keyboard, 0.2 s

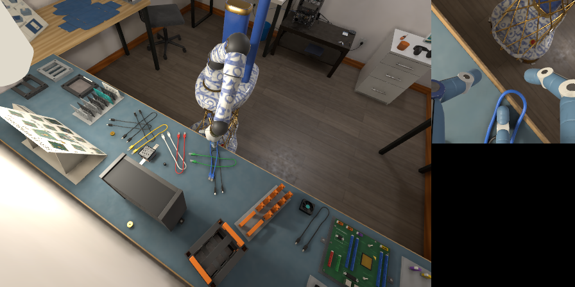R 33 923 612, -13 91 40, 97 20 -15, 62, tips 0 -39 147, 34 19 146, -34 19 147. Base. Camera 953, 6 85 52, 100 -7 0

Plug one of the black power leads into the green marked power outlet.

> a21 w9
